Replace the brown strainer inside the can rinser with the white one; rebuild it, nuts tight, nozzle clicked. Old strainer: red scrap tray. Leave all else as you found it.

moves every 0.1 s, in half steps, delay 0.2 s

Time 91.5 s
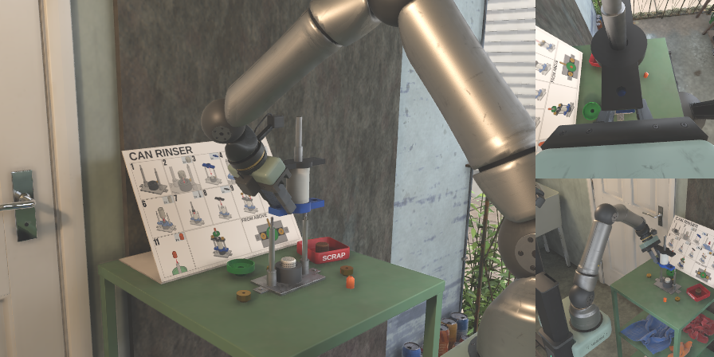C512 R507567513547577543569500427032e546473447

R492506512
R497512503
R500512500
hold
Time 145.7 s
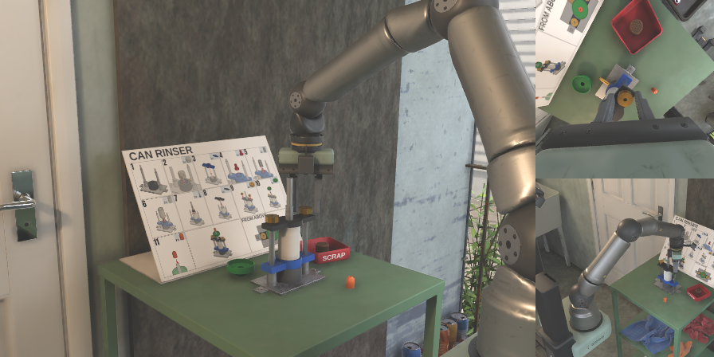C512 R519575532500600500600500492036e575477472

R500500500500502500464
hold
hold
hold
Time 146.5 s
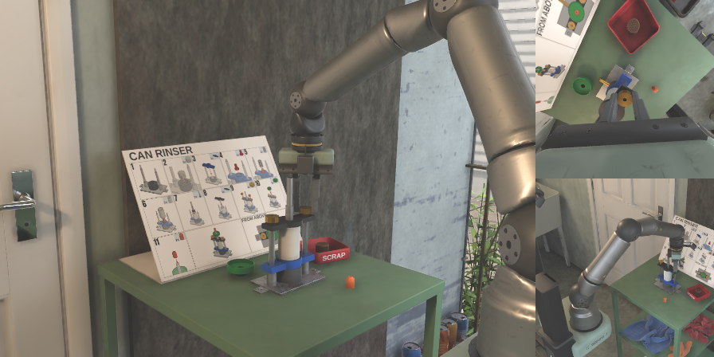C512 R520575532500600500597500476026e574477471

R498500499502604501500
R498500499500608500500
R498500499499610502500
R498500501500608500500
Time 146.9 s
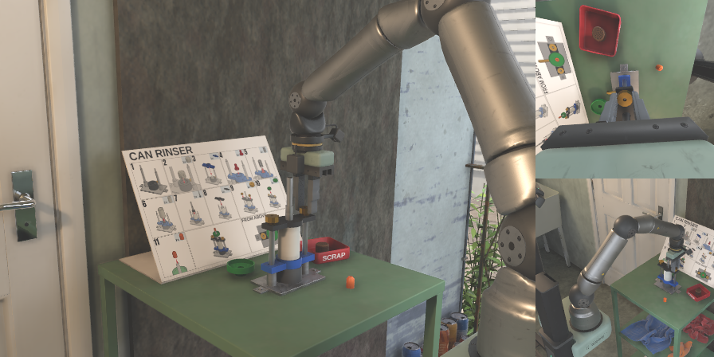C512 R520575532500600500562500421025e570476469

R498500501500608500500
R498500501502608501500
R498500501502608501500
R498500501500608500500
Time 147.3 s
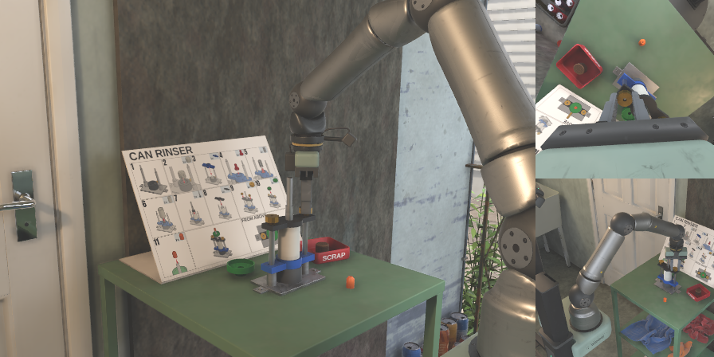C512 R520575532500600500483500401025e565475465

R498500501500608500500
R498500501502610501500
R498500501502610501500
R499500502500608500500
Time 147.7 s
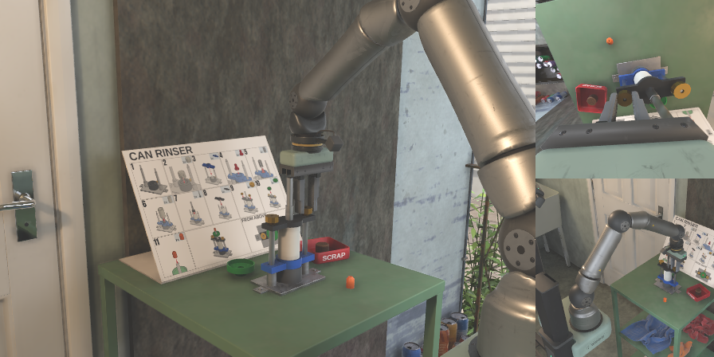C512 R520575532500600500416500446025e560474462

R499500502500608500500
R499500502500608500500
R499500502500608500500e482504491
R499500502500608500500
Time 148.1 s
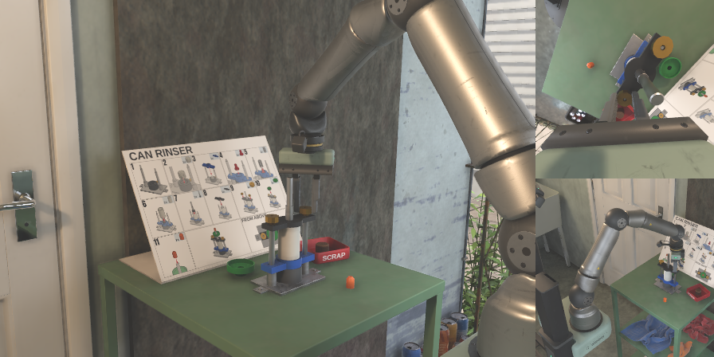C512 R519575532500600500404500526025e555475460

R499500502500610500500
R499500502500608500500
R499500502500608500500
R499500502500608500500
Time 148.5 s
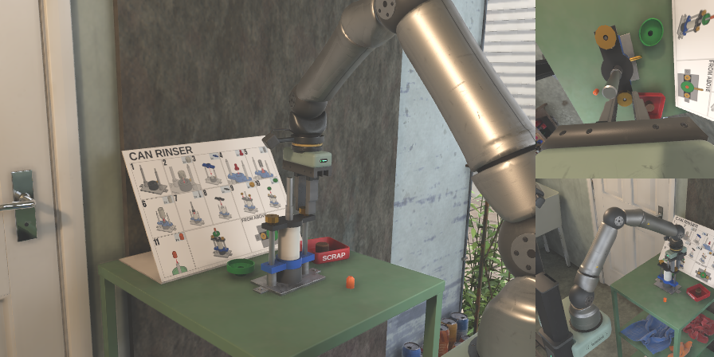C512 R519575532500600500455500589025e551475457

R499500502500600500500
R499500502500586500500
R500500500500562500500
R500500500500532500500
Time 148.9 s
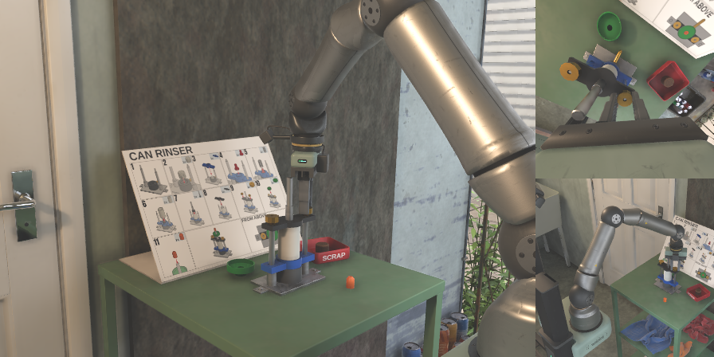C512 R519575532500600500535500594026e544477454

hold
hold
R502500501500504500510
hold
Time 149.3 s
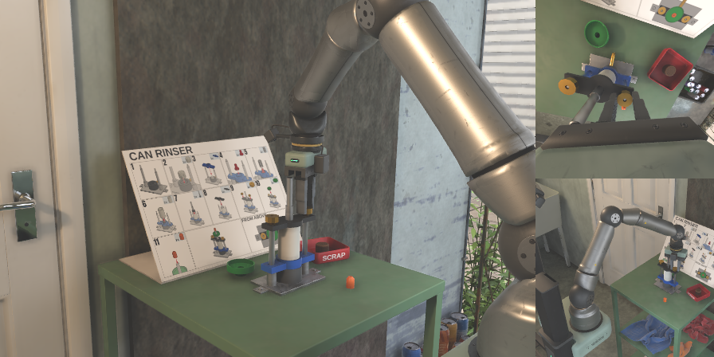C512 R519575532500600500546500589026e543477453

hold
hold
hold
R500496500
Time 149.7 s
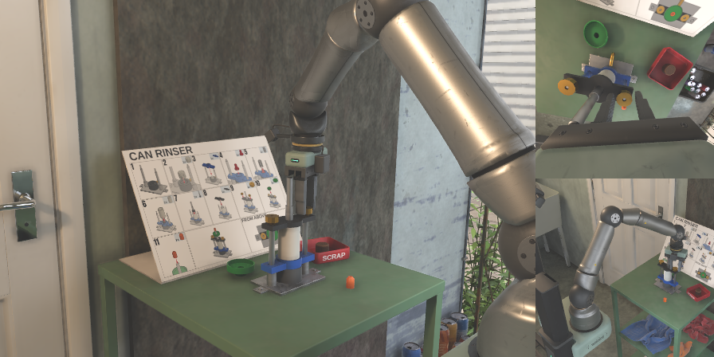C512 R519575532500600500548500588036e543477453

R500490500
R500478500
R496470501
R481474509
R463484520
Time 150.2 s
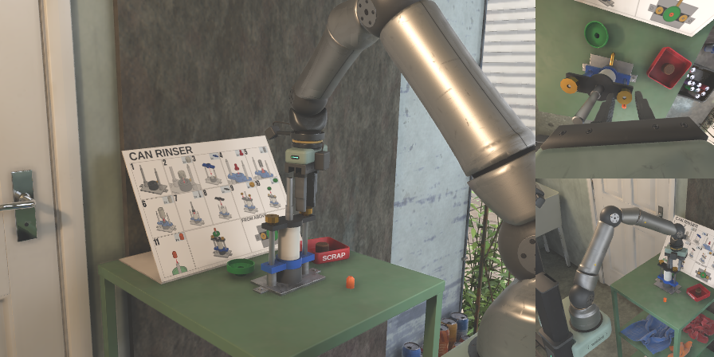C512 R520572532500600500548500588036e544477453

R436498533
R415512535
R402520515
R400526487
